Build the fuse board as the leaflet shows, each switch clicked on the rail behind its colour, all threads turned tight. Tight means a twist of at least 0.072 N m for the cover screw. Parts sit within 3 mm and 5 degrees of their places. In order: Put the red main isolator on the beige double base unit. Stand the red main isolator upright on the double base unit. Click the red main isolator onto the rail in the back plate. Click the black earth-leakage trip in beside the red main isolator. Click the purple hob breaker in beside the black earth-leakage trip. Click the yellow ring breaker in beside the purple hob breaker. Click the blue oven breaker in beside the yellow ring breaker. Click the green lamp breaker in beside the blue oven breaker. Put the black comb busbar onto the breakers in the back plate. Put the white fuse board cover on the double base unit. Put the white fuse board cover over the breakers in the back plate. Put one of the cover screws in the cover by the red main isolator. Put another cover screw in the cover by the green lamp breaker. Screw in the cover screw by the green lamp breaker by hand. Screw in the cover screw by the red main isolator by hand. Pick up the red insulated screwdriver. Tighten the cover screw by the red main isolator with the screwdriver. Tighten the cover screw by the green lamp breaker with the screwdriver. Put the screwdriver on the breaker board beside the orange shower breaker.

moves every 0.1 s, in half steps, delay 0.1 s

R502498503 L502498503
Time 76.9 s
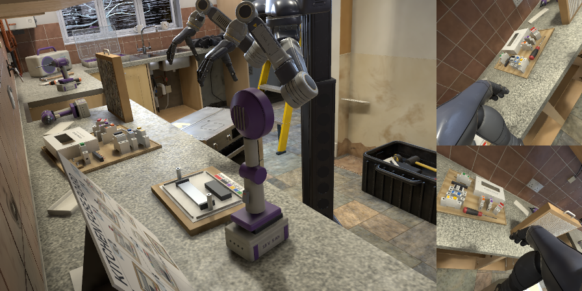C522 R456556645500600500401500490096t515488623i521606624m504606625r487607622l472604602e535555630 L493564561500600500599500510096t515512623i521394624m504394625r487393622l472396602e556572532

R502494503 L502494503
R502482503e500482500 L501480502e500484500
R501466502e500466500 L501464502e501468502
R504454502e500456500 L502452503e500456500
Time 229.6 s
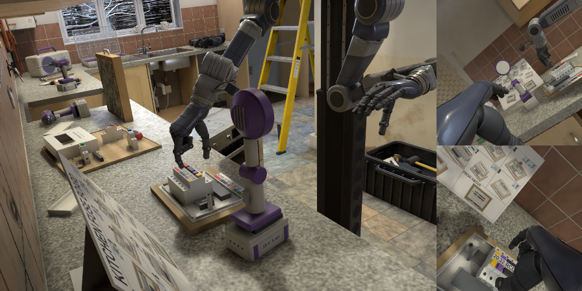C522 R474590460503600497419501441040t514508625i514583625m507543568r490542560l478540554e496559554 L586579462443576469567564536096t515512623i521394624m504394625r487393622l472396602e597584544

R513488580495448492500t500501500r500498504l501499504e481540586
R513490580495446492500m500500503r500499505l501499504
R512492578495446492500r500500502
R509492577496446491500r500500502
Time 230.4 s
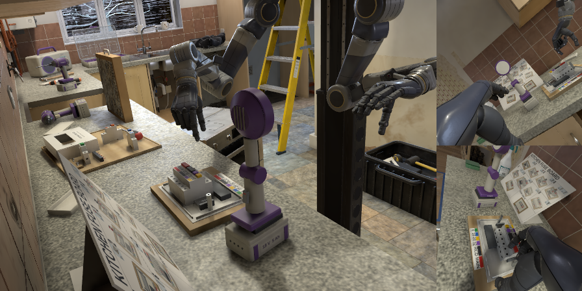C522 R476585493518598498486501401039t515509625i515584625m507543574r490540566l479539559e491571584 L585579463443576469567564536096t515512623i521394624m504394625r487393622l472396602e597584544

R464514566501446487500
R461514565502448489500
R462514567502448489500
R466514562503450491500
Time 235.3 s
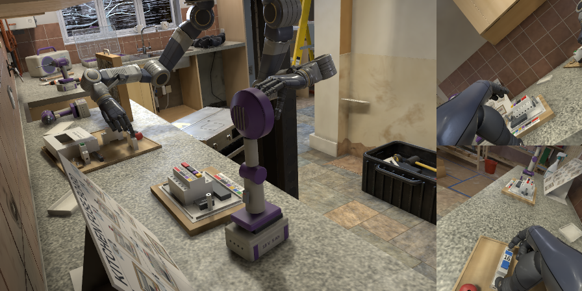C522 R405605569527595515548500412039t515509625i515584625m507543574r490540566l479539559e426566638 L526579513443577470568564536096t515512623i521394624m504394625r487393622l472396602e538584595

hold
hold
Rt500503500i499496500
Ri499495500
Rt500503500i500495500
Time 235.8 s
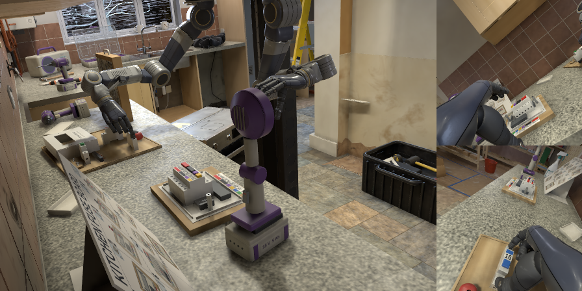C522 R405607569527595515548500412039t515510625i515583625m507543574r490540566l479539559e426566638 L526579513443577470568564536096t515512623i521394624m504394625r487393622l472396602e538584595

Rt500503500i500495500
Rt500503500i500495500
Rt500503500i500495500
Rt500504500i500495500
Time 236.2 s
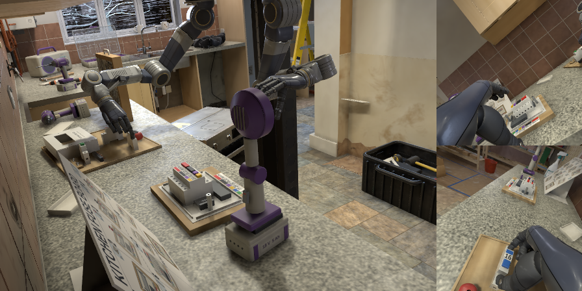C522 R405607569527595515548500412031t515514625i515576625m507543574r490540566l479539559e426566638 L526579513443577470568564536096t515512623i521394624m504394625r487393622l472396602e538584595

Rt500504500i500495500
Rt500505500i500497500
Rt501506499i501494499r500500499
Rt501518497i502482496m500500497r500500498l500501498
Rt502528493i504471491r500500497l501500497
Rt503531491i505469489m500500497r500500497l501500497
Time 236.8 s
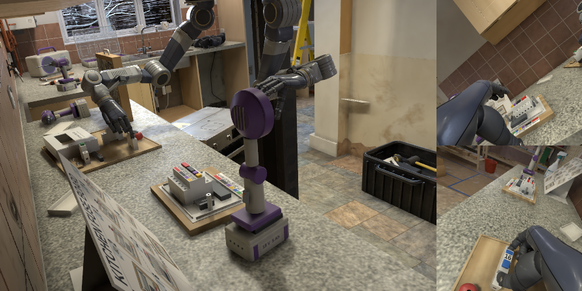C522 R405607569527595515548500412025t515518625i515572625m507543574r490540565l479539559e426566638 L526579513443577470568564536096t515512623i521394624m504394625r487393622l472396602e538584595

Rt503533490i505468488m500500497r500500497l501500498
Rm500500497r500500497l500500498
Rm500500497r500500497l500500498
Rm500500497r500500497l500500498
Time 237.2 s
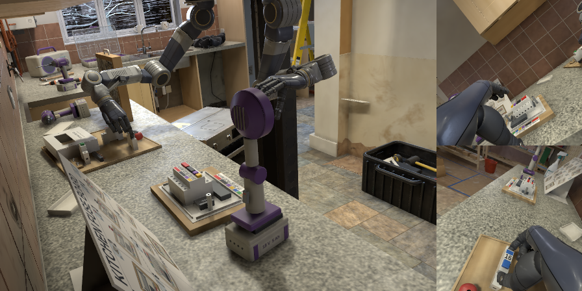C522 R405607569527595515548500412024t515518624i514571625m507543569r490540562l479539556e426566638 L526579513443577470568564536096t515512623i521394624m504394625r487393622l472396602e538584595

R501492502
R503466501m500500497r500501497l500501498
R503436501
R501420502
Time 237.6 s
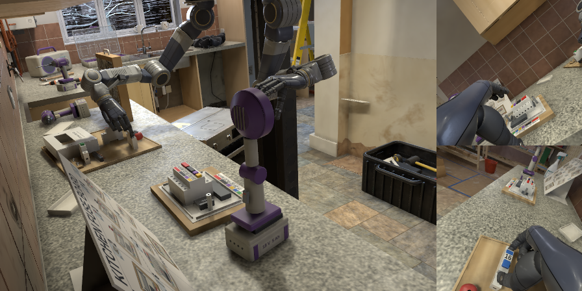C522 R405604569527595515548500412024t515519624i514571625m507543566r491540559l479540553e426566638 L526579513443577470568564536096t515512623i521394624m504394625r487393622l472396602e538584595

R502418499m500501498r499501499l500501499
R510418489500506500500e481476496
R518422476500514500500
R535450451500532500500m500501499r500502499l500501499
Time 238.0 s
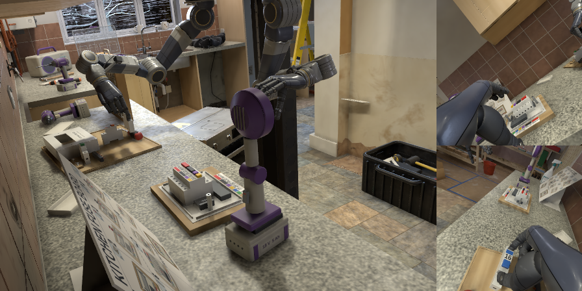C522 R405586568527595515547500411024t515519624i515571625m507544563r490541557l478541552e422561638 L526579513443577470568564536096t515512623i521394624m504394625r487393622l472396602e538584595

R553482423500548500500
R560496412499554498500
R561498411499556498500
R561498411500556500500
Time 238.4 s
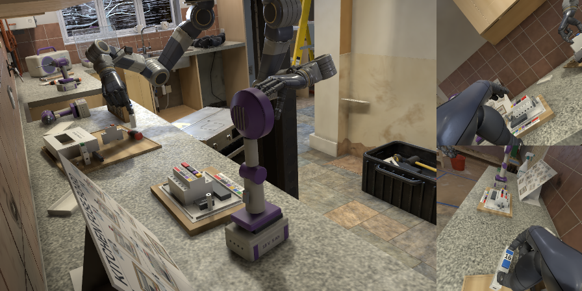C522 R415580553530595505517500401025t515519624i515571625m507545563r490543556l478542551e427565634 L526579513443577470568564536096t515512623i521394624m504394625r487393622l472396602e538584595

R561498411498556501500
R560500412498558501500
R560500412500558500500e521502455
R561500411498556501500e521492444
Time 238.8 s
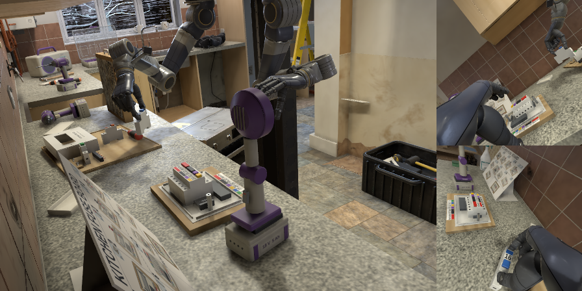C522 R428580532530595492474501404025t515519624i515571625m507545563r490543556l478542551e434569627 L526579513443577470568564536096t515512623i521394624m504394625r487393622l472396602e538584595

R561498411498556501500e527484431
R561500411501558502500e532476417
R561500411501558502500e539466408
R560498409498556501500e550454404
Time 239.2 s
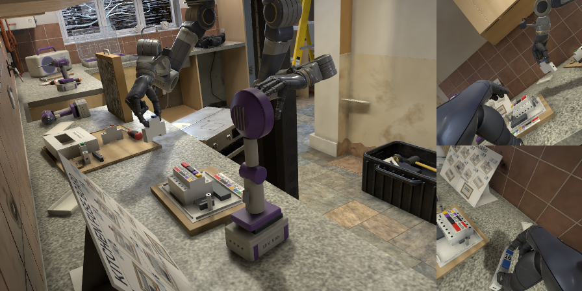C522 R441580511524595481436501423025t515519624i515571625m507545563r490543556l478542551e439566612 L526579513443577470568564536096t515512623i521394624m504394625r487393622l472396602e538584595

R556498417498552501500e558448405
R535498451499534503500
R513498487
hold
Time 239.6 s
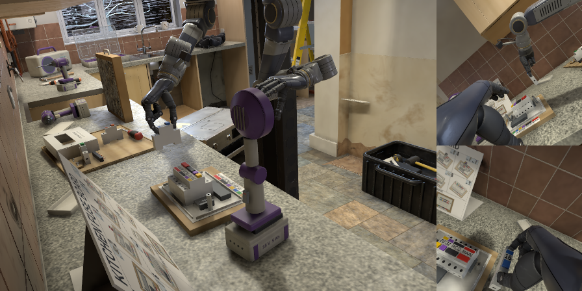C522 R452580494516595473413500450025t515519624i515571625m507545563r490543556l478542551e449557594 L527579513443577470567564536096t515512623i521394624m504394625r487393622l472396602e538584595

hold
hold
hold
R499498503
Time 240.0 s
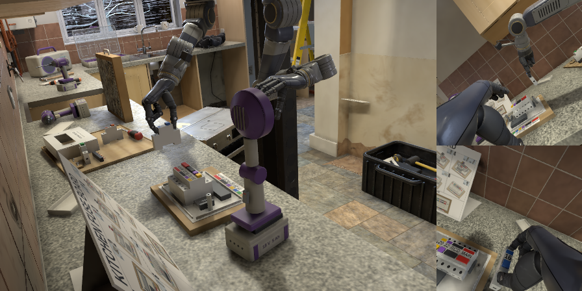C522 R451580494515595473413500451025t515519624i515571625m507545563r490543556l478542551e450557594 L526579513443577470568564536096t515512623i521394624m504394625r487393622l472396602e538584595

hold
hold
hold
B501503500
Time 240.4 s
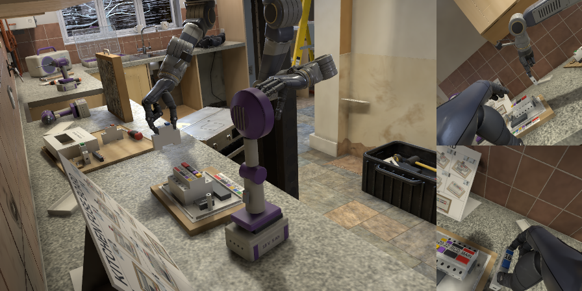C522 R451580494515595473413500451025t515519624i515571625m507545563r490543556l478542551e450557594 L527579513443576470567564536096t515512623i521394624m504394625r487393622l472396602e538584595

B503512500
B507525501
B510536501
B512545502
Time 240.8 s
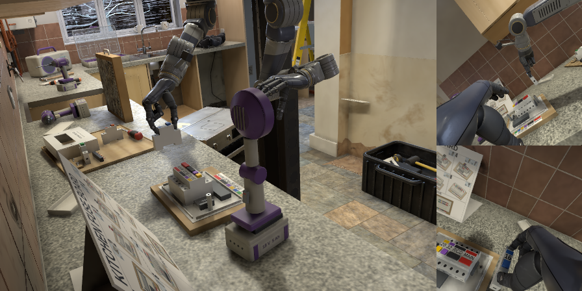C522 R453579491515595473413500451025t515519624i515571625m507545563r490543556l478542551e452557589 L528578510444577469568564536096t515512623i521394624m504394625r487393622l472396602e541584590

B514551502
B515554502
Rt501532490 B514552501
B512547501
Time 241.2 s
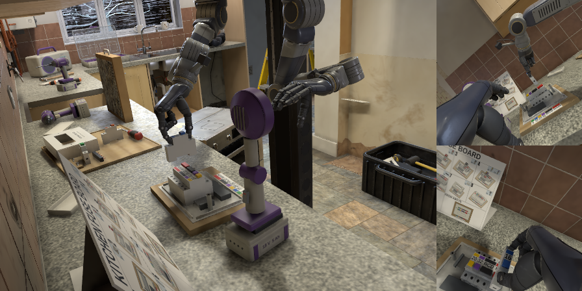C522 R464580471515595473413500451025t515519624i515571625m507545563r490543556l478542551e463557569 L539579491443577469567564537096t515512623i521394624m504394625r487393622l472396602e552584570

B511539502
B508529501
B505517500
hold
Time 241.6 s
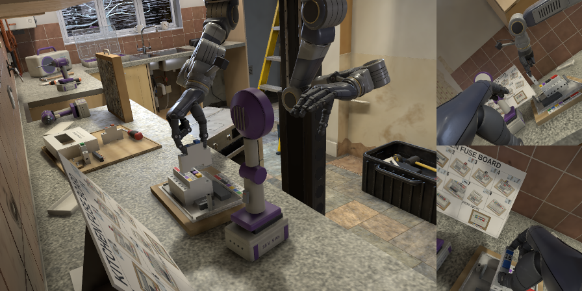C522 R475580452515595474413500450025t513519624i515571625m507545563r490543556l478542551e472557553 L551579471443576469567564537096t515512623i521394624m504394625r487393622l472396602e561584554

hold
Rt504532490
hold
R507500496500500500500
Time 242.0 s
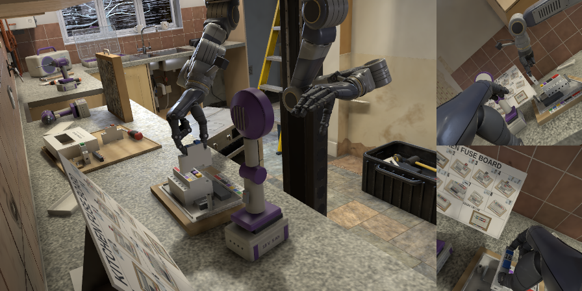C522 R475580452515595473413500450025t513519624i515571625m507545563r490543556l478542551e473557552 L550579471444577469567564537096t515512623i521394624m504394625r487393622l472396602e561584553

hold
hold
hold
R497496507
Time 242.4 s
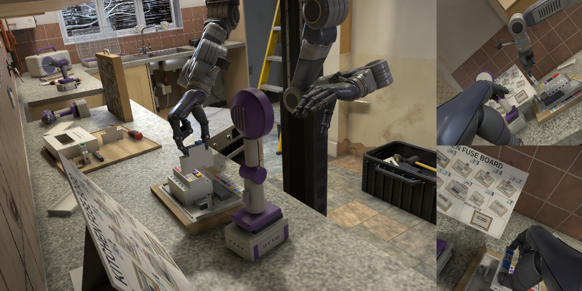C522 R476580451515595473413500450025t514519624i515571625m507545563r490543556l478542551e473557551 L551579470443577469567564537096t515512623i521394624m504394625r487393622l472396602e562585552

hold
R501502502
R502510496500504500500
R502520496497506499500
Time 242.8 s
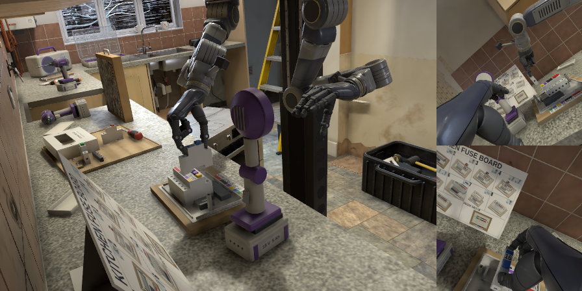C522 R475580451515595473413500450025t514519624i515571625m507545563r490543556l478542551e473557551 L551579471444576469567564537096t515512623i521394624m504394625r487393622l472396602e562584552

R502530499
R500542504
R499546506t504532491
R499548506500500500500
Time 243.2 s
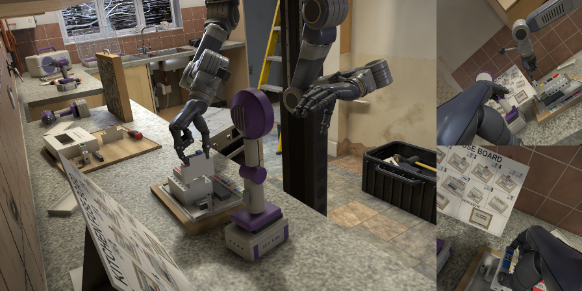C522 R476587450515595472412500453025t514519624i515571625m507545563r490543556l478542551e475559552 L551579471443577469567564537096t515512623i521394624m504394625r487393622l472396602e562584552

R499546506
R500536507
R499518506
hold
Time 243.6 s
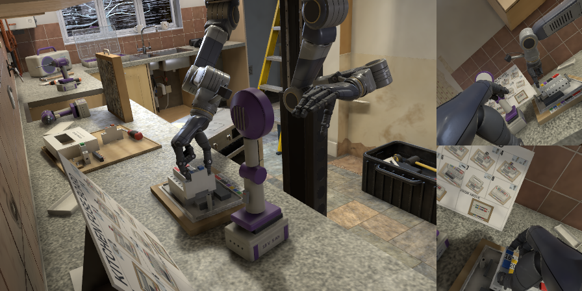C522 R475597451515595472412500453025t514518624i515571625m507545563r490543556l478542551e476563555 L551579471444577469567564537096t515512623i521394624m504394625r487393622l472396602e562584552

hold
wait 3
R502496503
hold
hold
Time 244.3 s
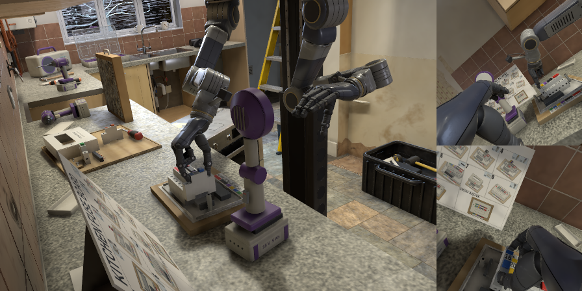C522 R475598451515595472412500453025t514518624i515571625m507545563r490543556l478542551e476563555 L551579471444577469567564537096t515512623i521394624m504394625r487393622l472396602e562584552

hold
R499502503
R499506503500498500500
R499508503
R499510506
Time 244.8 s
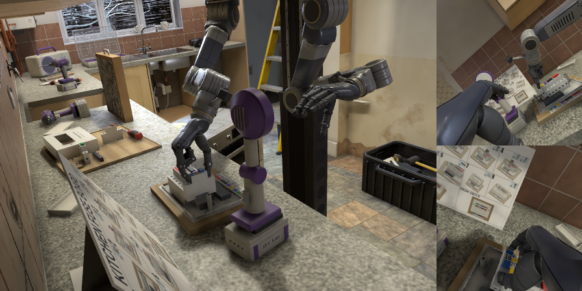C522 R475599451515595472412500452025t514518624i515571625m507545563r490543556l478542551e476563555 L551579471444577469567564537096t515512623i521394624m504394625r487393622l472396602e562584552

R500510504
R499508503
R499508503
R499508506501500502500
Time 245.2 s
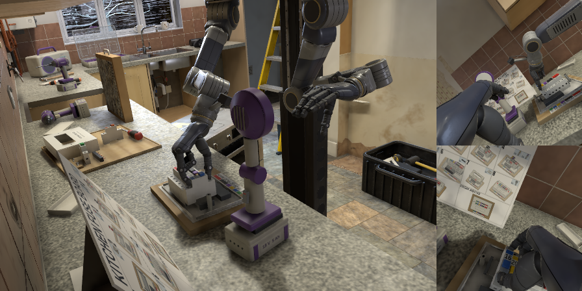C522 R475601451515595472412500452025t514518624i515571625m507545563r490543556l478542551e476564556 L551579471444577469567564537096t515512623i521394624m504394625r487393622l472396602e562584552

R500508504
R499510503500500500500
R498514504
R498518504
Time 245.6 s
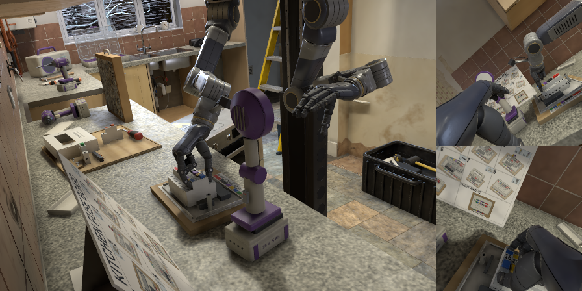C522 R475603451515595473412500452025t515518624i515571625m507545563r490543556l478542551e476564556 L551579471443576469567564537096t515512623i521394624m504394625r487393622l472396602e562584552

R498520504
R498522504
R499526506
R499530506
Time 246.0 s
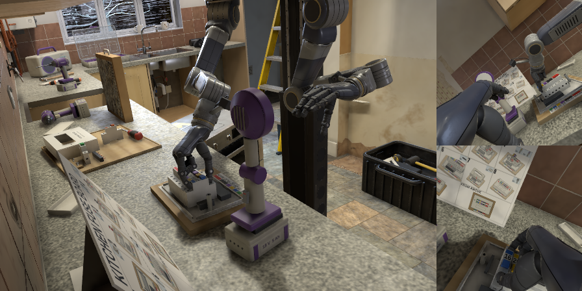C522 R475603451515595472413499451025t516518624i515570625m507545563r490543556l478542551e477564556 L551579471443576469567564537096t515512623i521394624m504394625r487393622l472396602e562584553

R499528506
R500532504
R499500503
hold
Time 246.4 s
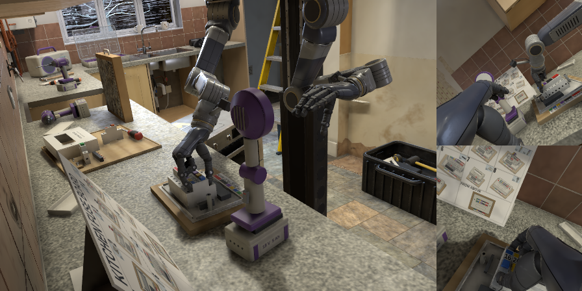C522 R475604451515595471413499451025t516518624i515570625m507545563r490543556l478542551e477564556 L551579472443576469567565537096t515512623i521394624m504394625r487393622l472396602e562584553

R500502500
R500500504498500501500
hold
R499502503
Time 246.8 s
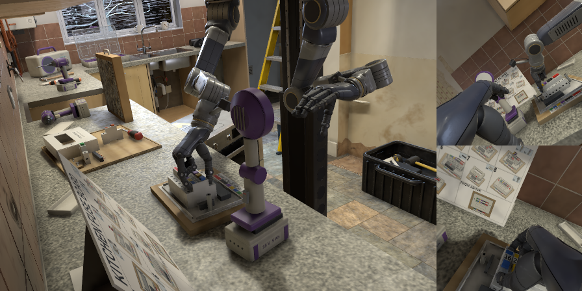C522 R475604451515595472413500452025t516518624i515570625m507545563r490543556l478542551e477565556 L551579471443576469567564537096t515512623i521394624m504394625r487393622l472396602e562585552

R500500504
R500498504
R500496504
R500494504
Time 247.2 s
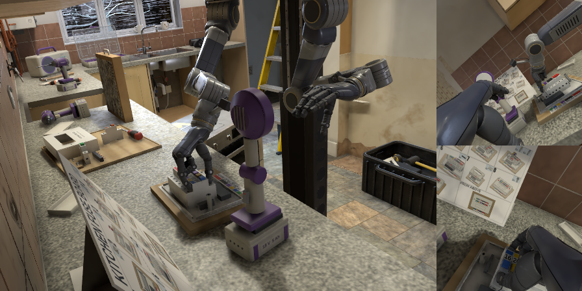C522 R475604451515595472413500452025t516518624i515570625m507545563r490543556l478542551e477565556 L551579471444577469567564537096t515512623i521394624m504394625r487393622l472396602e562585552

R500492504
R500492504500500500500
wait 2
R499498503t501517497i502484496
R499500503t500499500i500499500
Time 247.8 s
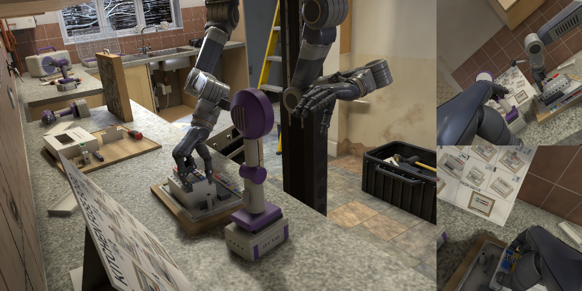C522 R475604451515595473412500452025t516518624i515571625m507545563r490543556l478542551e477565556 L551579471444577469567564537096t515512623i521394624m504394625r487393622l472396602e562584552

R500496504t500499500i500502500
R500490504t500498500i500502500
R499464503t500497500i500503500
R496438505500502500500t500493500i500507500m500499503r500499502l500499501
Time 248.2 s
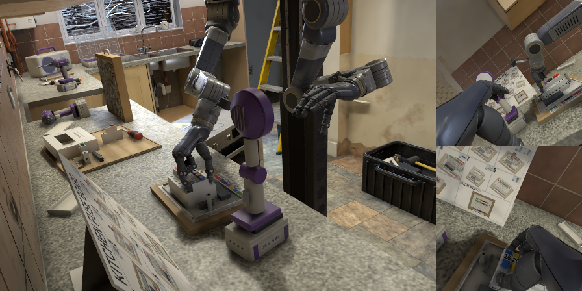C522 R475604451515595473413500452028t516516624i515573625m507545563r490543556l478542551e477565556 L551579471443576469567564537096t515512623i521394624m504394625r487393622l472396602e562584552

R482434521500510500500t499493500i500510500m500499506r500497503l501497503
R463444538500516500500t499496500r500498506l500499504
R442468554500524500500m499500506r500499504l500499503
R429490567500530500500m499500506r500500503l501499505e477518534
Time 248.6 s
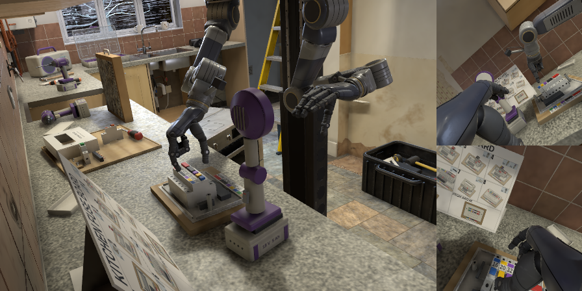C522 R471590455513595471409500458040t515509625i515583625m507544568r490540559l478540554e474564557 L551579471443576469567564537096t515512623i521394624m504394625r487393622l472396602e562584552

R424500570501532502500r500500502e477520538
R424502570501532502500r500500502l501500504e483520537
R425500572502532499500m500500501r500500502l500500502e486518538
R427500571500532500500r500500502e487516535
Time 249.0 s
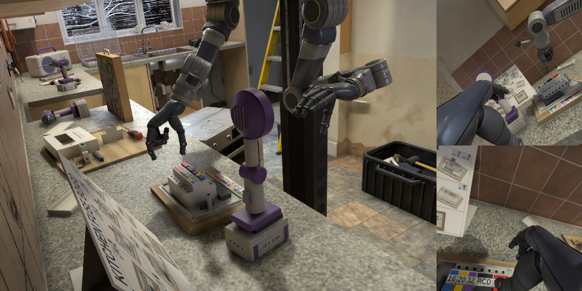C522 R454589470506595469402499480040t515509624i515584625m506544573r490540563l479539558e470568565 L551579471443577469567564537096t515512623i521394624m504394625r487393622l472396602e562585552

R426500569500532500500r500500502
R426500569502532499500
R426498569501532502500
R427500571501532502500
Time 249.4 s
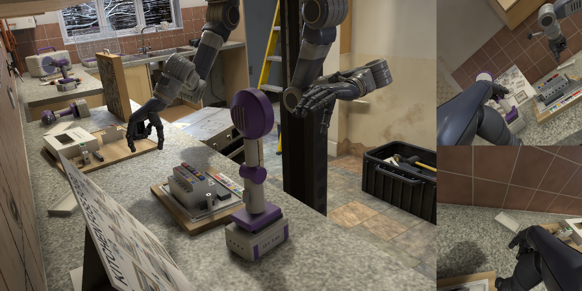C522 R437589485499595469400500505040t515509624i515584625m506544574r490540566l479539560e467572573 L551579471443576469567564537096t515512623i521394624m504394625r487393622l472396602e562584552

R426500569500532500500
R427500568500532500500
R427500568501532502500e484498520
R426500569500534500500e480494517
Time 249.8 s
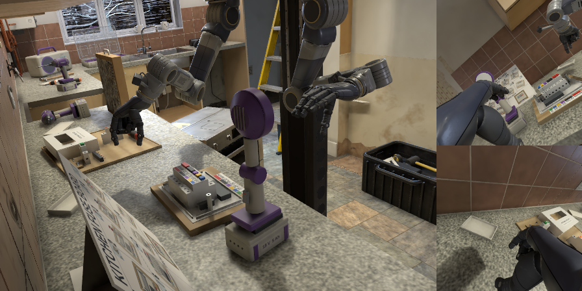C522 R422589499492595470403500526040t515509624i515584625m506544574r490540566l479539560e466574578 L551579471444576469567564537096t515512623i521394624m504394625r487393622l472396602e562584552

R426498569500534500500
R426498569500532500500
R427500568501532502500
R427500568501532502500
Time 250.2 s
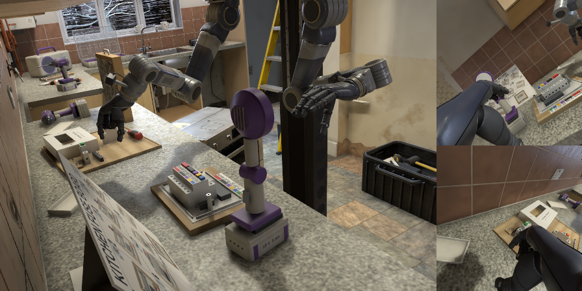C522 R403590516484595473415500552040t515509624i515584625m506544574r490540566l479539560e462573582 L551579471444577469567564537096t515512623i521394624m504394625r487393622l472396602e562584553

R426498567500532500500
R425498568500532500500
R426498569500532500500e468476506
R427498568500532500500e466472506
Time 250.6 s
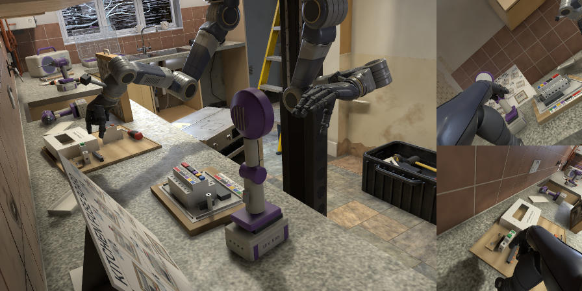C522 R388590529479595478428500570040t515509624i515584625m506544574r490540566l479539560e458570583 L551579471444576469567564537096t515512623i521394624m504394625r487393622l472396602e562584553

R427498568501532502500e465470501
R433498562501530502500
R460498538500518500500
R490498514
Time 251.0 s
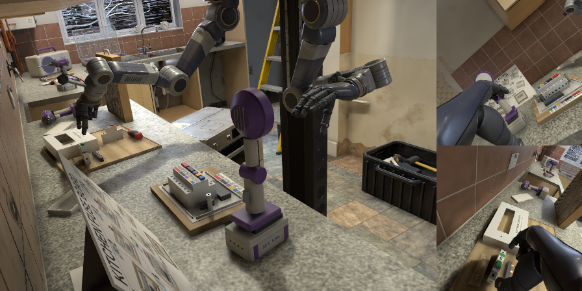C522 R369590546474595485450500586040t515509624i515584625m506544574r490540566l479539560e450564584 L550579471444577469567564537096t515512623i521394624m504394625r487393622l472396602e562585552

hold
R504498500
R502504499
R500530500
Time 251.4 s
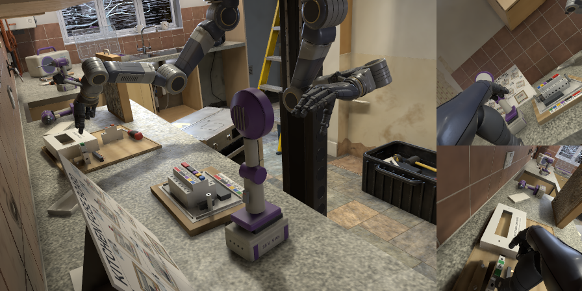C522 R368590548473595485452500588040t515509624i515584625m506544574r490540566l479539560e449563584 L550579471444577469567564537096t515512623i521394624m504394625r487393622l472396602e562585552

R499558503501498502500
R499562503
R501552502
R503538501
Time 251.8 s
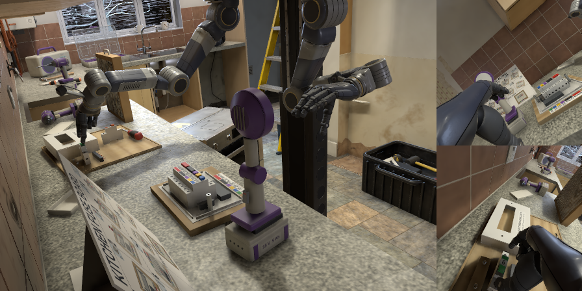C522 R367600548473595486451499587040t515509624i515584625m506544574r490540566l479539560e451565584 L550579471444577469567564537096t515512623i521394624m504394625r487393622l472396602e562585552

R504526502
R504512502
hold
hold
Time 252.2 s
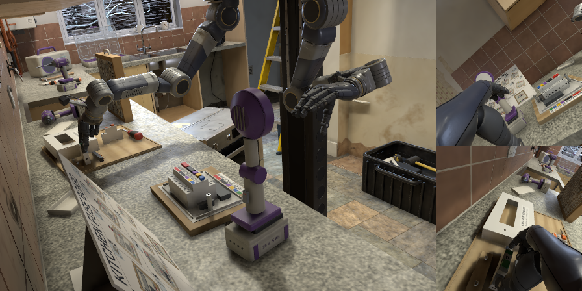C522 R367607548473595485451499587040t515509624i515584625m506544574r490540566l479539560e453566585 L550579471444577469567564537096t515512623i521394624m504394625r487393622l472396602e562585552

Rt500503500i500496500
Rt500504500i500495500
Rt500504500i500495500
Rt500504500i500495500
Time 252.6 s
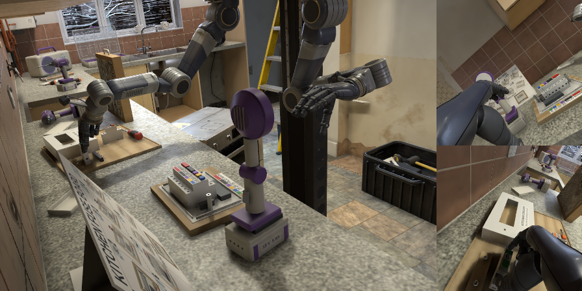C522 R367607548473595485451499587035t515511625i515580625m506544574r490540566l479539560e453567585 L550579471444577469567564537096t515512623i521394624m504394625r487393622l472396602e562585552

Rt500503500i500495500
Rt500504500i500495500
Rt500504500i500495500
Rt500504500i500495500
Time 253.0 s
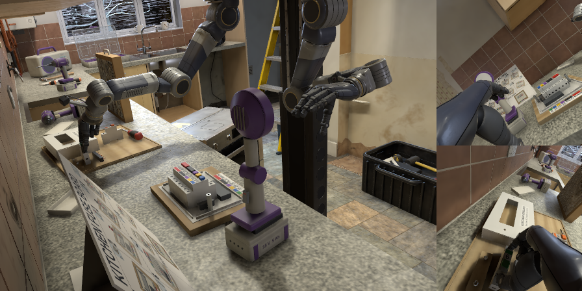C522 R367607548473595485451499587030t515515625i515575625m506544574r490540566l479539560e453567585 L550579471444577469567564537096t515512623i521394624m504394625r487393622l472396602e562585552

Rt501500500i500495500
Rt501506499i501493499
Rt501519496i502482495m500500498r500500498l500501498
Rt502531492i504473491m500500497r500500497l501500497
Rt502532491i504471490m500500497l501500497
Rt503533491i504470490m500500497r500500497l501501497
